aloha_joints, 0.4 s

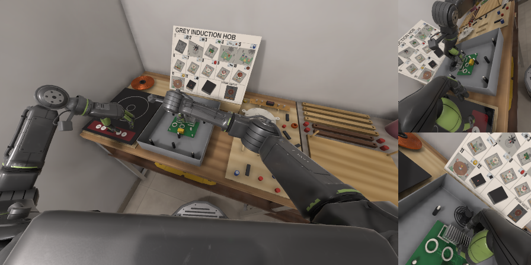R joints 64 -6 -75 73 23 -94 84, 534 95 55, 0 1 -100, 96 -26 0, 10, tips 15 29 124, 15 63 125, 7 45 63, -10 43 56, -22 41 51. L joints 15 54 3 106 87 -88 -44, 418 337 111, 4 -2 -100, -48 88 -3, 37, tips 15 -21 124, 23 -73 125, 7 -72 125, -10 -40 66, -22 -39 60. Torso joints 448. Base. Head 3 55. Camera 95 6 556, 57 3 -82, 5 -100 0
[0.261, 0.946, 0.056, 1.846, 1.512, -1.534, -0.765, 0.38, 0.015, -0.021, 0.124, 0.023, -0.073, 0.125, 0.007, -0.072, 0.125, -0.010, -0.040, 0.066, -0.022, -0.039, 0.060, 1.116, -0.098, -1.310, 1.268, 0.398, -1.648, 1.469, 0.11, 0.015, 0.029, 0.124, 0.015, 0.063, 0.125, 0.007, 0.045, 0.063, -0.010, 0.043, 0.056, -0.022, 0.041, 0.051, 0.448, 0.000, 0.000, 0.000, 0.048, 0.957]

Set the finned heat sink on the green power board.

[0.261, 0.946, 0.057, 1.844, 1.513, -1.535, -0.765, 0.38, 0.015, -0.021, 0.124, 0.023, -0.073, 0.125, 0.007, -0.072, 0.125, -0.010, -0.040, 0.066, -0.021, -0.039, 0.060, 1.123, -0.103, -1.318, 1.253, 0.407, -1.639, 1.475, 0.00, 0.018, 0.057, 0.112, 0.021, 0.034, 0.113, 0.007, 0.045, 0.063, -0.010, 0.043, 0.056, -0.021, 0.041, 0.050, 0.448, 0.000, 0.000, 0.000, 0.049, 0.957]
